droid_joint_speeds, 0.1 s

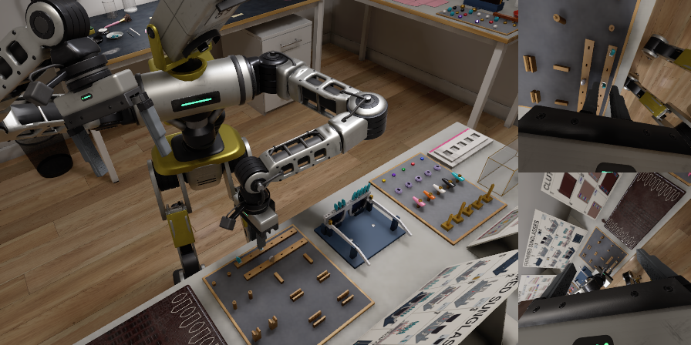R joints 123 41 -73 95 -75 103 -93, 431 -152 433, 40 19 -90, -36 -87 -34, 110. L joints 90 27 -100 112 87 -81 12, 366 56 64, 0 0 -100, -96 -28 0, 20. Torso joints 346. Base. Camera 935 -95 799, -72 21 -66, 32 94 -5

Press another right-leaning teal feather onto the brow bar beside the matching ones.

[0.00, 0.01, 0.00, 0.01, 0.00, 0.00, 0.00, 0.00, -0.13, -0.03, -0.08, -0.05, -0.16, 0.09, 0.01, 0.86, 0.000, 0.000, 0.000, 0.00]
